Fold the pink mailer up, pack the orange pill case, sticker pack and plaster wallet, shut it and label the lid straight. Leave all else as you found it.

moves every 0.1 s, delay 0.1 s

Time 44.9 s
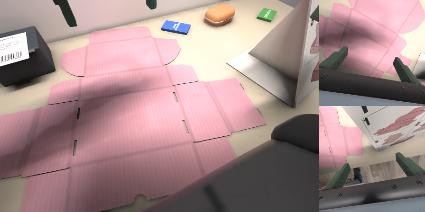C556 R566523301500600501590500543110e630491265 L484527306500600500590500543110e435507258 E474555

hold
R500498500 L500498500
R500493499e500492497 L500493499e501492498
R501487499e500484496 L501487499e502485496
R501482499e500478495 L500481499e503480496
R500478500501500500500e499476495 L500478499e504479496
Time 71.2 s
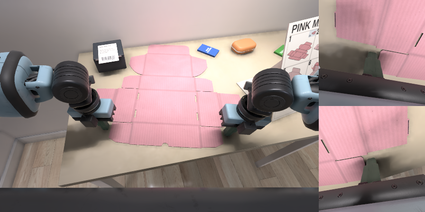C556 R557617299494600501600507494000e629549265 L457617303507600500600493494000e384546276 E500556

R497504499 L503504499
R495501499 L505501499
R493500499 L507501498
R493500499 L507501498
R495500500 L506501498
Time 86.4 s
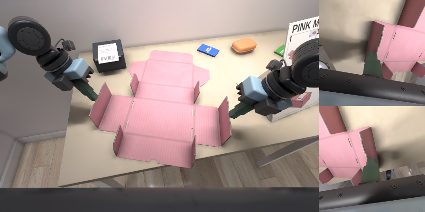C556 R554598304464593506592537486000e636545255 L452599319536593495592463486000e376543268 E500556

R485509502502500517500 L516510497496500482500
R493513501502500514500 L506514499497500486500
R502518500501500510500 L498518500498500491500
R508520499500500504500 L492519502
R512522498499500498500 L488522502500500502500
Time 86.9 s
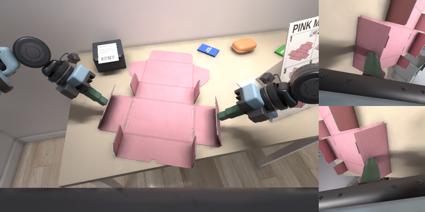C556 R549603305439579510578562488000e639550248 L457604318561579490578438488000e375552265 E500556

R511520498499500494500 L489521502501500507500
R508514499499500491500 L492515501502500509500
R500499500498500489500 L499499500502500511500e503489506
R493484501498500489500 L506484499501500512500
R487476503498500488500 L514475498502500512500
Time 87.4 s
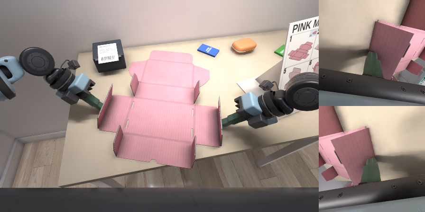C556 R553610304448585508584552487000e638551249 L453611319551585492584448487000e375552265 E500556

R482475504498500486500e482486534 L519474497502500513500
R476475504499499486500 L524476497502500514500
R472479504498499486500 L527480496502500514500
R471485505498500487500 L528485496502501514500e528480525
R474490504498500488500 L526490496502501513500
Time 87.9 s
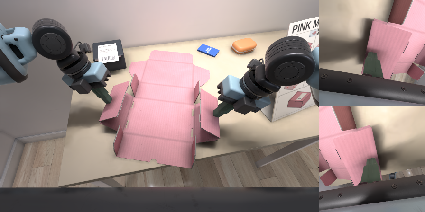C556 R543598306471596505595529486000e627545268 L463599317529596495595471486000e384543276 E500556

R485495503499500492500 L516495497502500508500
L506499499
R499500500
hold
hold
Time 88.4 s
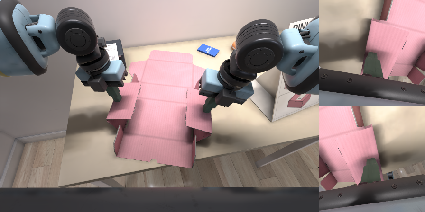C556 R536595307483598503597517485000e617542277 L470596316517599498597483485000e393538282 E500556

hold
R504486499500500500540 L496487500499500500540
R507473499500498500540 L492474500500502500540
R500471502503489501540 L494471496502509500540
R490477505505480502540 L499476490504517501540
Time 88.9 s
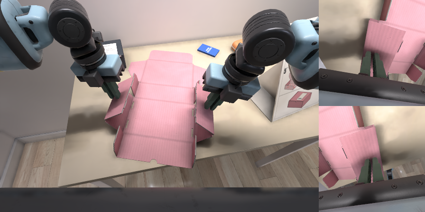C556 R538589307483598503597518486013e619540276 L468590316517599497597483484015e391535281 E500556

R481483507506472502540e488492510 L502484486505525502540e500488498
R476490508507468502540e485496512 L505490484506530503540
R475496508508467503533e483500512 L507493483506531503540
R477501507508466503500 L508494483507531503538
R479509505509466502500 L507497483507531502500
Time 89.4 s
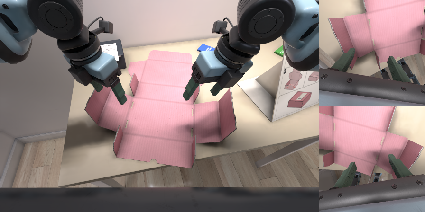C556 R528581310477597504590520539085e612537281 L470582309512599500579490440087e391530281 E500556

R481518504509466500500 L505501483506532503500
R484527503509466499500 L504506482505532504500
R487535502509466499500e490515505 L503512481504531505500
R489538501509466499500 L501520481503531505500
R489537500509468499500 L499526482503531506500e503507503
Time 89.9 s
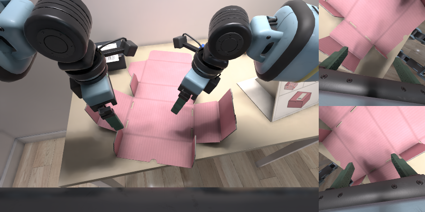C556 R518593312475597504547509588089e605544285 L473584299507600506531503405110e393531282 E500556

R491536500506479500500 L497530485503528506500
R494534500503490500500 L498530489502523505500
R496530501 L499530493501513502500
R498526501 L499529497
R499519500 L500524499500500500500
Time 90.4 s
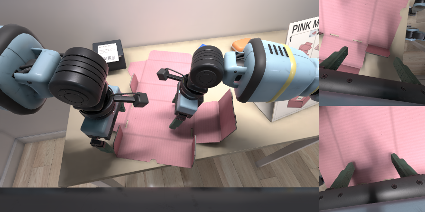C556 R514612313474597504515500599089e601554286 L472600292501600509485509402110e394538283 E500556

R499512500 L500519500
R500511499 L500511501
hold
hold
hold
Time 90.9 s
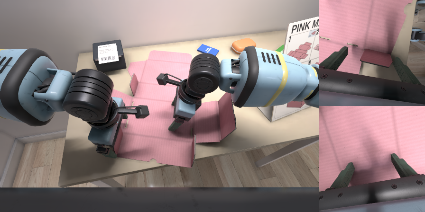C556 R513615314474597505515499599089e600556286 L472608292501600509485509402110e395543284 E500556

hold
hold
L500500502
hold
L500500502
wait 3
R500514499 L500500505
